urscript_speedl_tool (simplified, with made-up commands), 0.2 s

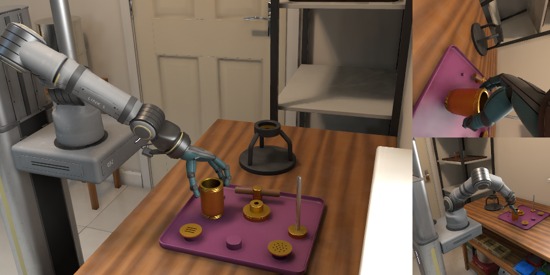R -20 563 937, 27 89 -38, 81 0 58, 65, tips 13 1 104, 18 78 105, 3 78 105. Base. Camera 636, -2 42 91, 100 5 0

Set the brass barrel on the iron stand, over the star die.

speedl(in_tool([0.000, 0.000, 0.000, 0.00, 0.00, 0.00]), a=5)
rq_move(88)
set_thumb([0.000, 0.033, 0.000])
set_index([0.000, -0.031, 0.000])
set_middle([0.000, -0.026, 0.000])
set_base([0.000, 0.000, 0.00])
